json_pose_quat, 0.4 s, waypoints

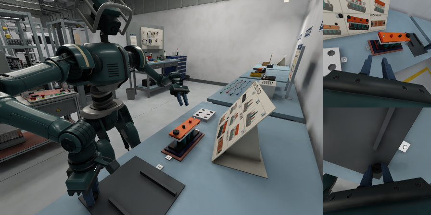R 392 -465 13, 0 0 -100, 47 -88 0, 25. L 460 126 123, 55 -59 -59, -61 -77 19, 28. Base. Camera 714 -645 428, -42 82 -38, 89 46 1
{"right": {"position": [0.392, -0.465, 0.013], "rotation": [0.000, 0.971, 0.240, 0.000], "gripper": 0.025}, "left": {"position": [0.460, 0.126, 0.123], "rotation": [0.227, 0.857, -0.252, 0.388], "gripper": 0.028}, "base": [0.000, 0.000, 0.000]}

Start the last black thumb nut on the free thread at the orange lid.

{"right": {"position": [0.399, -0.453, 0.116], "rotation": [0.002, 0.958, 0.287, -0.001], "gripper": 0.014}}
